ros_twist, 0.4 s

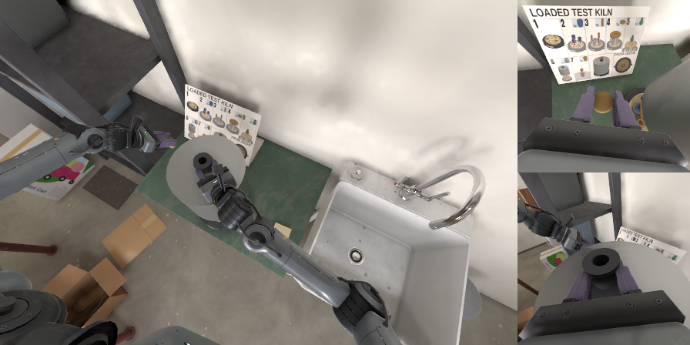R 426 275 439, 56 76 -32, 80 -59 0, 41. L 525 509 317, 60 -31 -74, -46 -89 0, 34. Base. Head 20 66. Camera 216 20 1021, 38 14 -91, 34 -94 0

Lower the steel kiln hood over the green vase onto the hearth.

right_twist: {linear: {x: -0.011, y: 0.013, z: -0.058}, angular: {x: 0.00, y: 0.00, z: 0.02}}
right_gripper: {position: 0.029}
left_twist: {linear: {x: 0.000, y: 0.000, z: 0.000}, angular: {x: 0.00, y: 0.00, z: 0.00}}
left_gripper: {position: 0.025}
cmd_vel: {linear: {x: 0.000, y: 0.000}, angular: {z: 0.000}}
head: {pan: 0.00, tilt: 0.00}
